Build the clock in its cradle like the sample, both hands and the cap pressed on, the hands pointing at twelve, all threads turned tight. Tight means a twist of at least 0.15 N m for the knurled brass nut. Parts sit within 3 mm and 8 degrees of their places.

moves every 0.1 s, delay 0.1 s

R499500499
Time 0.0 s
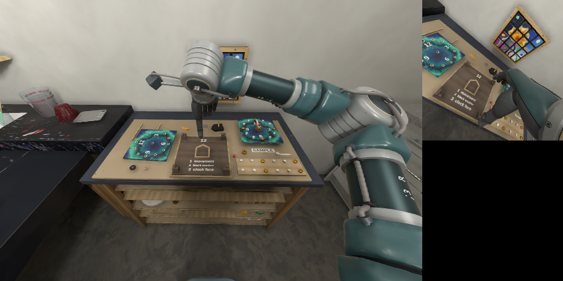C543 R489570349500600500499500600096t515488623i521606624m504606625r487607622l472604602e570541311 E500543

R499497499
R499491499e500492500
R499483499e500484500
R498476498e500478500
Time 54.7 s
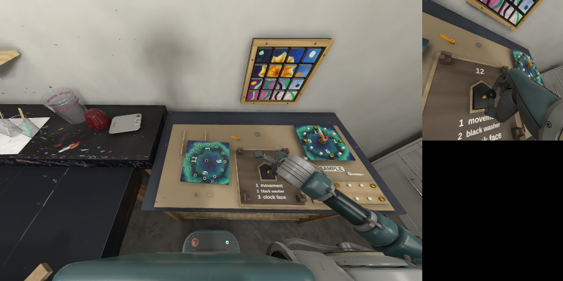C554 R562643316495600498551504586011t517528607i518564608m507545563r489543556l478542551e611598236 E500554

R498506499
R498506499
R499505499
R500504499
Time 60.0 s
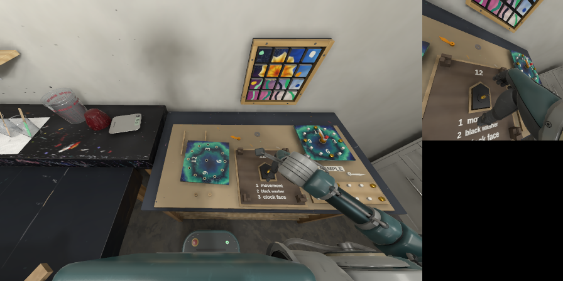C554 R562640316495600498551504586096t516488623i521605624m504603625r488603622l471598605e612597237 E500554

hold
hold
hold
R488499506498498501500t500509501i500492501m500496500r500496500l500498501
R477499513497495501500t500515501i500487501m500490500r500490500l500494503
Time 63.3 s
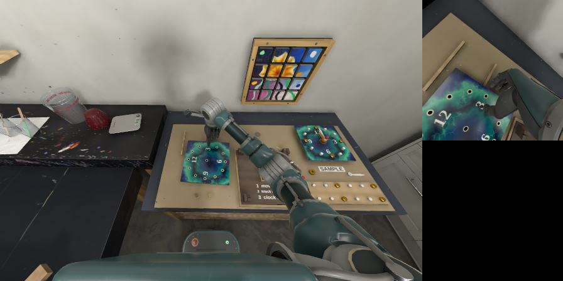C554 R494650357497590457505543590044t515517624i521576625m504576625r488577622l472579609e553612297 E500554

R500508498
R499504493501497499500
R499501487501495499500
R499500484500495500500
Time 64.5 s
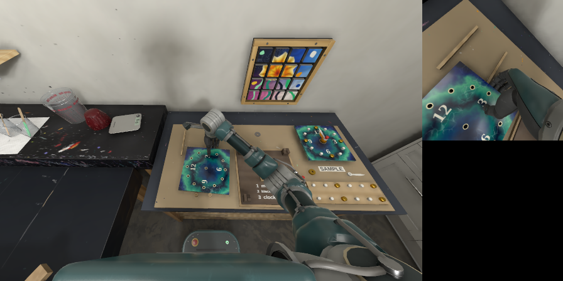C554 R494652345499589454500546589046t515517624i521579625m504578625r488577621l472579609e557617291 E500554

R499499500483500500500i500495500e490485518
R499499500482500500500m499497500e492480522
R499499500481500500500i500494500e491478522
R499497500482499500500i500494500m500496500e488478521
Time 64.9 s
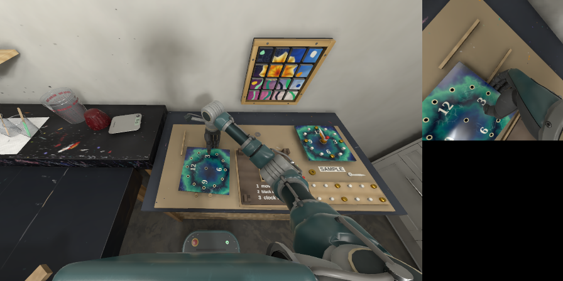C554 R494651345499577436500564577045t515517624i521577625m504577625r488577621l472579609e554611297 E500554

R499496502483500500500i500496500m500498500e487477520
R499494502484500500500e488478518
R499491501486500500500e489479516
R498487498489500500500m500501500e493481513
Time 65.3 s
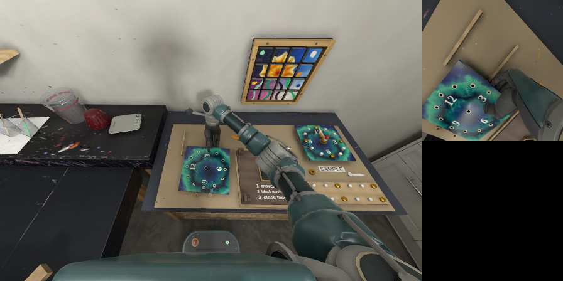C554 R494648345500557418500582557043t515517624i521575626m504575625r488577622l472579609e548601306 E500554

R498485495491500500500i500499500e496483510
R498489495e498490506
R499495497498500500500
hold
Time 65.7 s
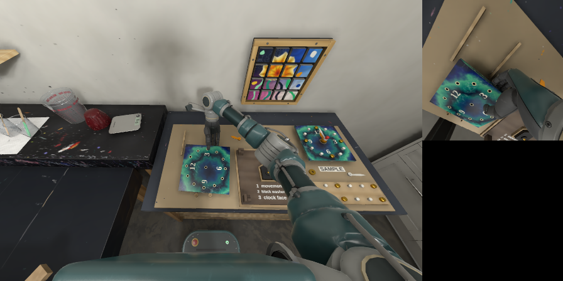C554 R494644344500550413500587550044t515517624i521575626m504576625r488577622l472579609e548596309 E500554

Ri500499499
Rt500503500i500497499m500497500r500497500l500498500
R497498497499500500500t500505500i500499500m500495500r500495500l500496500
R496496494498500500500i500501500m500495500r500495500l500496500e500496502
R496495493498500500500t500504500i500501500m501500500r500501500l500495500e502494503
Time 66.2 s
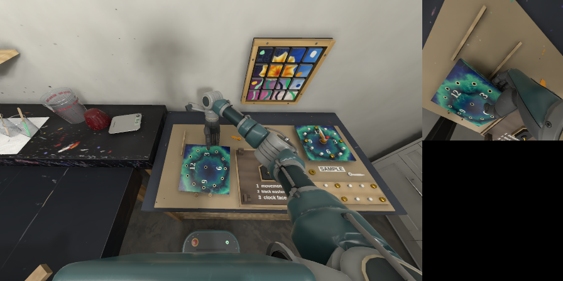C554 R493643343500549413500587549038t515521624i521575625m504573626r487573622l472576609e547596309 E500554

R497494493498500500500t500504500m500502500r500502500l501500500e502494503
R496495492498500500500e500495503
R496495493498500500500t500504500e500495502
R496496493498500500500l500501500e500495503
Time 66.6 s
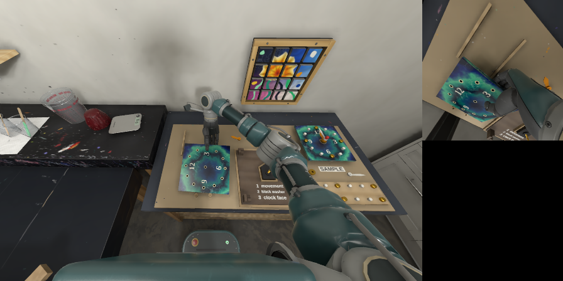C554 R492642341500546411500589546036t515524624i521576625m504575626r487575622l473577609e549595310 E500554

R496496493498500500500t500503500e500495503
R496496493498500500500t500503500e500496503
R496496493498501500500t500503500e501496502
R496496493498500500500t500503500e500495502
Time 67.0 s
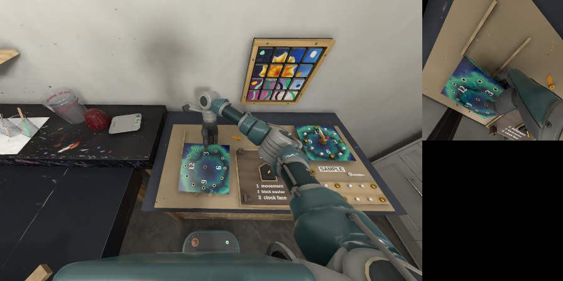C554 R491640338499543410500590543032t515529624i521576625m504576626r487576622l473578609e550593311 E500554

R497496494498500500500t500503500e499495503
R497497494498500500500e500495503
R498498494t500502500e501496502
R498497494499500500500t500502500e501495502
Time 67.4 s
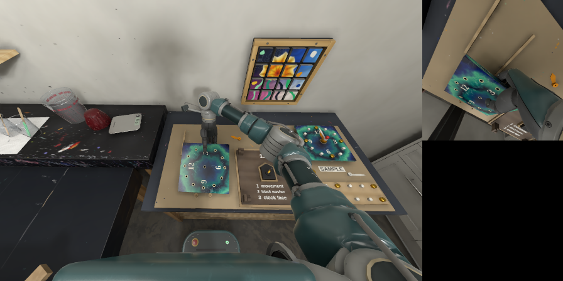C554 R490639336499541409500591541029t516532624i521576625m504576626r487576622l473578609e550591311 E500554

R499497494498500500500e501495502
R499498495t499502500e501495503
R499498496499500499500t499502500e500494503
R499498496499500500500t500502500e501495502
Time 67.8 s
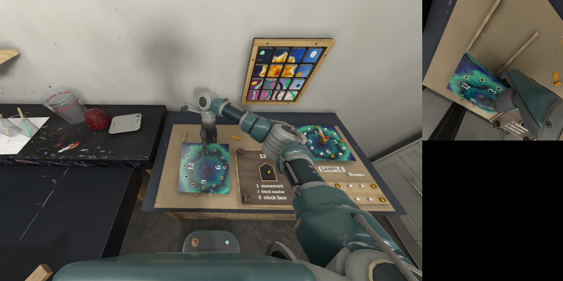C554 R490638335500539408500592539027t515534624i521576625m504576626r487576622l473578609e551589312 E500554

R499498496499500500500t500502500e501495502
R500498496499500500500t500502500e501495502
Rt500502500e500494502
R499499497t500502500
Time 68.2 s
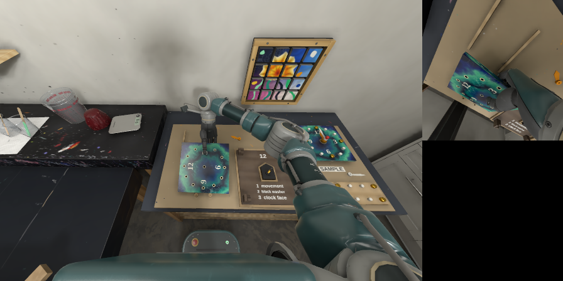C554 R490638334500538408500592538024t515537624i521576625m504576626r487576622l473578609e552587313 E500554

R499500497499500500500t500502500e500495502
Rt500502500
R499499498t500502500
Rt500502500
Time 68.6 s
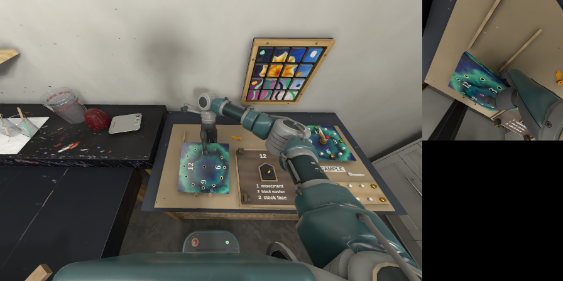C554 R490638333500537407500593537022t515539624i521576625m504576626r487576622l473578609e553585313 E500554

Rt500502500
Rt500502500
Rt500503500
Rt500499500
Rt501507497i500495500m500496499r500499500
Rt502520490i500488498m501492498r500497499l500499500
Rt504530483i499481496m501489497r500495499
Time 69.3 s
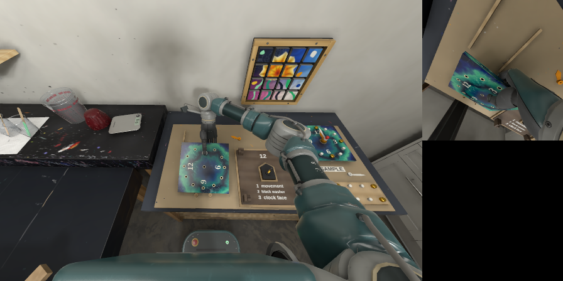C554 R490638333500537407500593537014t516545623i521574625m504574625r487575622l473578609e553585313 E500554

Rt503525484i499483495m500491497r500495499l500498500
Rt503522487i499482495m500490497
Rt503521487r500496500l500498500
hold
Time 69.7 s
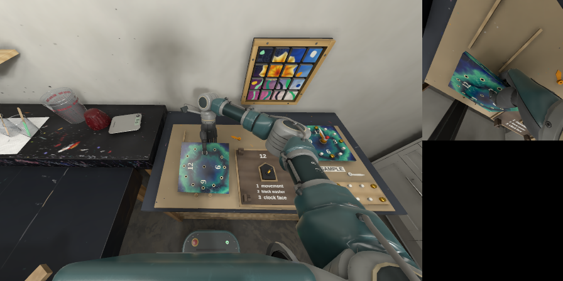C554 R490638333500537407500593537004t516553620i521572625m504572625r487572621l473575609e553585313 E500554

Ri500482495l500498500
Rr501496499
hold
Rl500498500
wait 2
R500498499l500498500
hold
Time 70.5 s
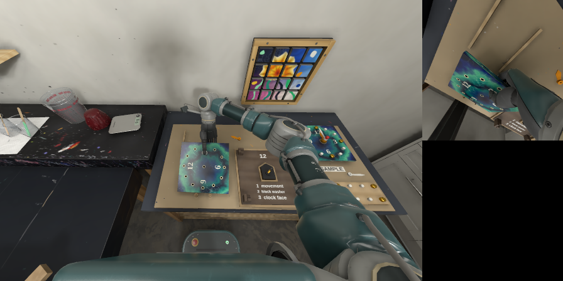C554 R490638333500537407500593537004t517552620i521572625m504572625r488571621l473572609e553585313 E500554

hold
hold
R499494499498500499500
R499487499496500500500e495490505
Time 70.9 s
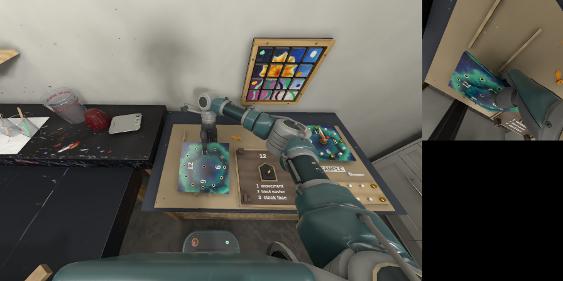C554 R490637333500537407500593537004t517552620i521572625m504571625r488571621l472571609e553585314 E500554

R498480499493500500500e494484506
R499476499491500500500e492481508
R499472499489500500500e489480508
R501472500489501500500t502523486i499481495l500499500e491483506
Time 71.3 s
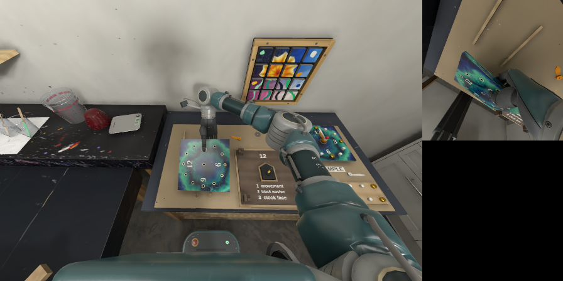C554 R490629333500528404500596528005t517552620i521572625m504571624r488569621l473570609e552580316 E500554

R510481498492505500500e509491500
R521494495495510501500
R532500493497515502500
R537502492498518502500
